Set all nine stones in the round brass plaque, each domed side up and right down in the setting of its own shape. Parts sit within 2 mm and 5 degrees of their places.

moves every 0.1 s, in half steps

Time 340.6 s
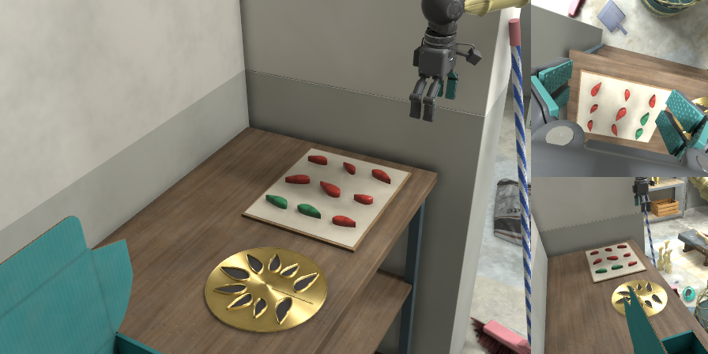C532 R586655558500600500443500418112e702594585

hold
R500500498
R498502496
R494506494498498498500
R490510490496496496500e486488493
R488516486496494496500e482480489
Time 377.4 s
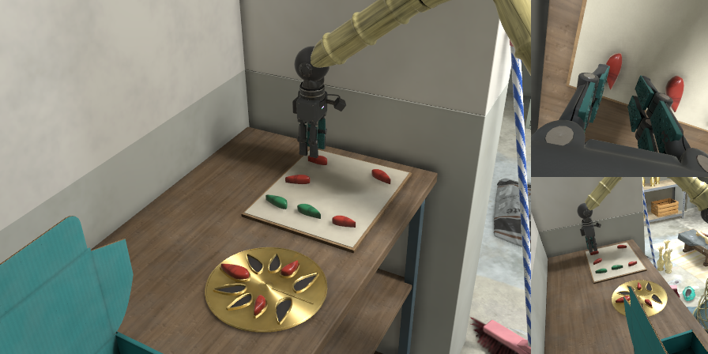C532 R523705611500600499455499411038e610579562

R511504524e504508510
R504502508e500502502
Re498500498
R500498498502500500500
hold
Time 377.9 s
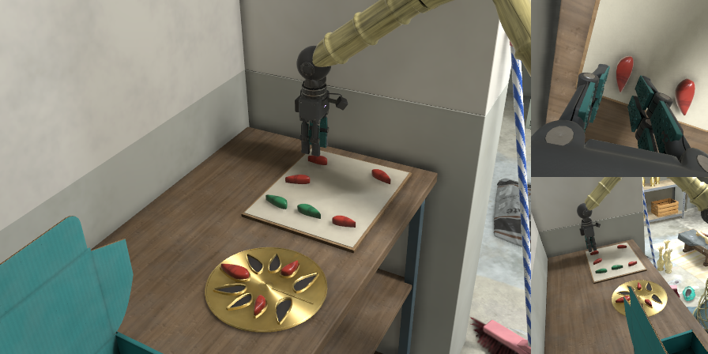C532 R524706613500600500455500411038e610580564

hold
R498506498
R498514498
R498522498500498500500
R498526498
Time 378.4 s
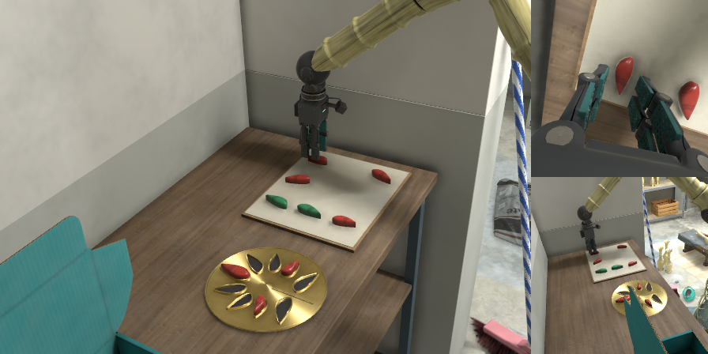C532 R523710613500600500456500410038e609582564

R498522498
R500516498
R502508498
hold
hold
R500498500500500500473
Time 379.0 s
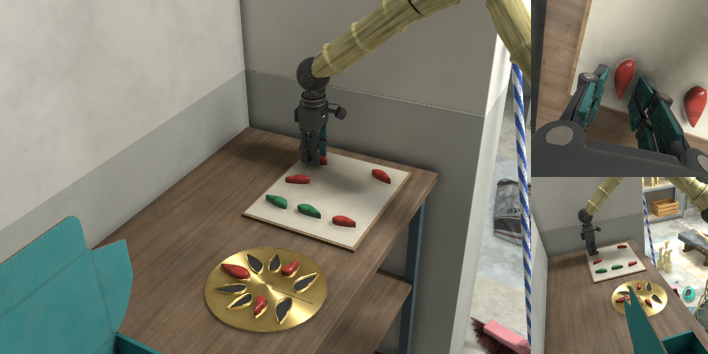C532 R523713613500600500456500410038e608583565

hold
R500498498
hold
hold
R500494500
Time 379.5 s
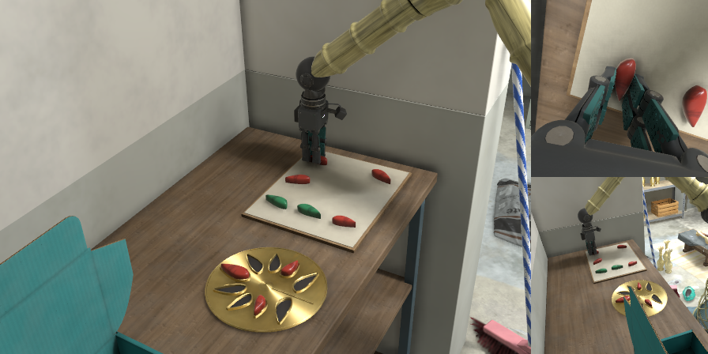C532 R523713613500600500456500410020e607583565

R500488500
R500476498
R500466494502502500500
R495462480500508498500e505480482
R491464460500514498500
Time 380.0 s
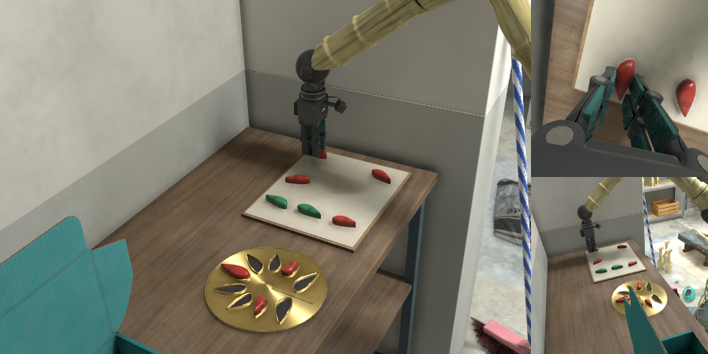C532 R523707611500600500453500412020e609580562

R484474433500524498500
R477484403498536498500
R470492381498544498500
R467496371496548498500e451466412
R467498369496550498500e453470410
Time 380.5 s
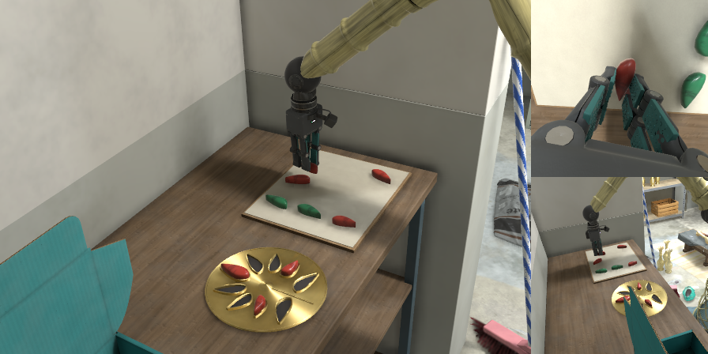C532 R516703585502600499426501432020e599570542

R467500369496552498500e455476408
R467500367496552498500
R465498367496550498500
R467498367494550500500
R467500369494550500500
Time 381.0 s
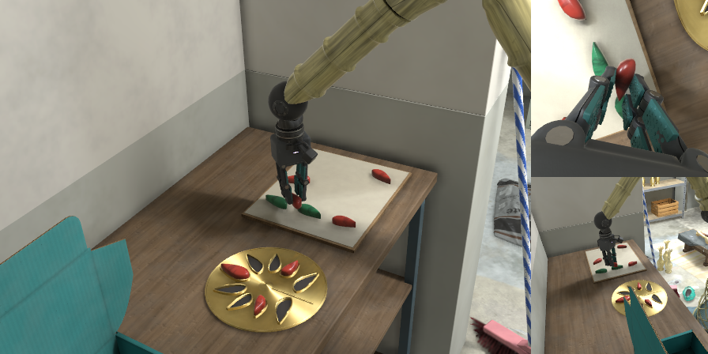C532 R507703550502600496403501474020e587565514

R467502371496550500500
R465504373496550500500
R470510385496544502500
R477518405496536502500
R484522437496524500500
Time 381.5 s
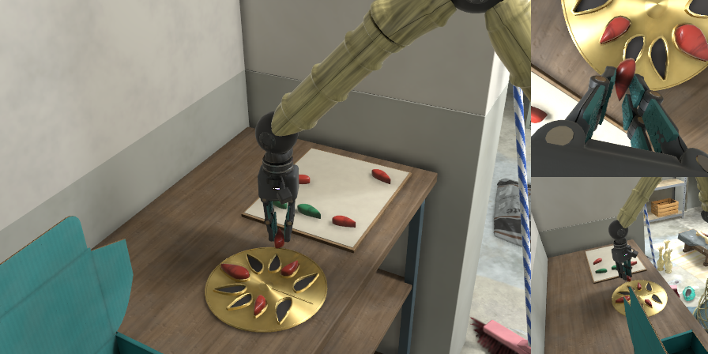C532 R499705518499600493401500517020e579565488

R491520464496514500500
R496512486
R500506496e498500510
Re500500508
hold
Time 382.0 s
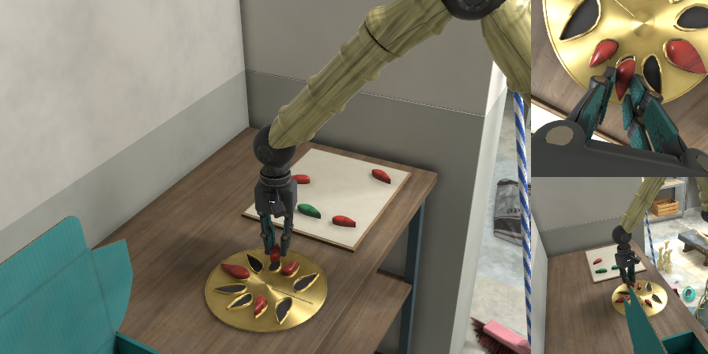C532 R497709513498600492403500523020e577566486

hold
hold
R498508498500500502500
R494516496
R496518496
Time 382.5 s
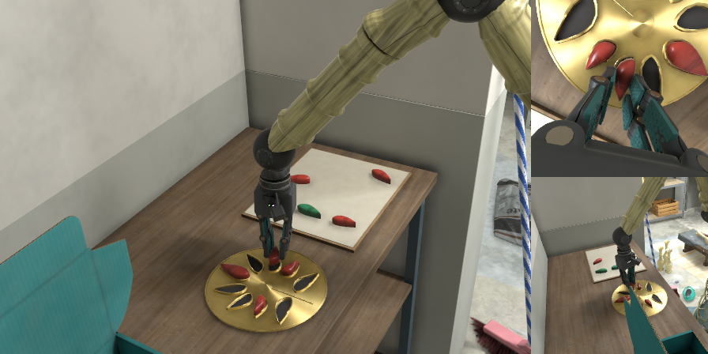C532 R496711513498600492403500523020e576567486

R498514498
R502510500
R502508502
R500506502
R500504502502500500500
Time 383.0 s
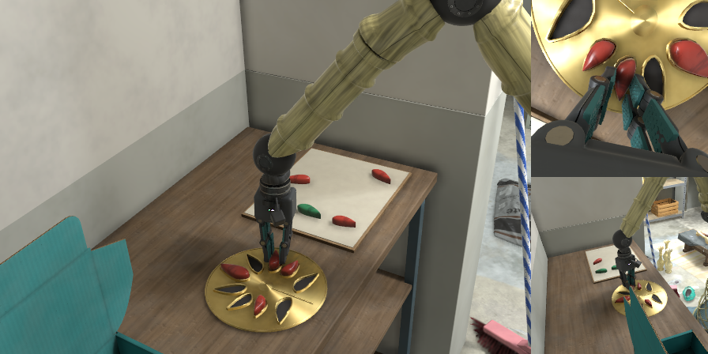C532 R496714513498600492403500523020e574568487

R500504500508500500500
R500506496514500498500
hold
hold
R500502500500500500500
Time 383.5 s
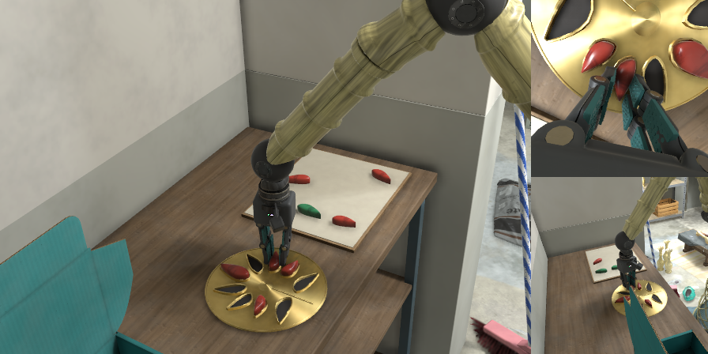C532 R496715513499600498403499523020e573569480

hold
R500500498500500500500
hold
hold
hold
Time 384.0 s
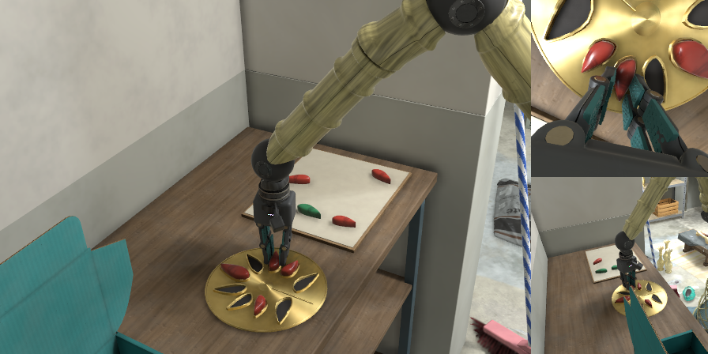C532 R496715513499600498403499523020e573569480

R500500500500500500510
hold
hold
hold
hold
R500496500
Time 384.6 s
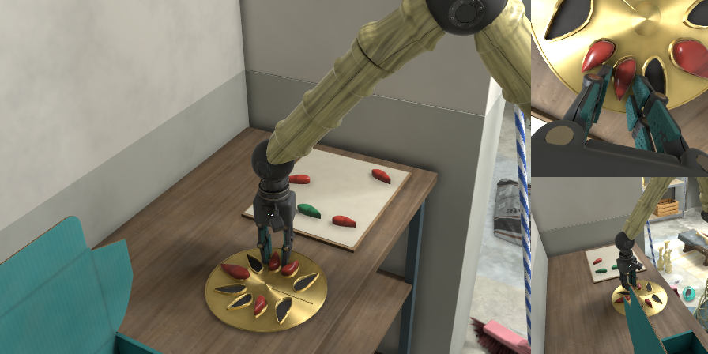C532 R496715513499600498403499523030e572569480

R500490500
R502480500
R502468500
R500462504502498500500
R500462510502492500500
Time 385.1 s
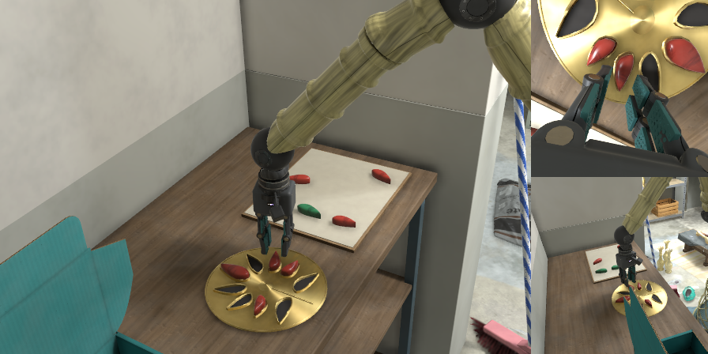C532 R496707514499600499402499521030e576567479

R505470532500478498500
R510482558500464498500
R513492588500446500500
R516496608500430500500
R520498621502422500500
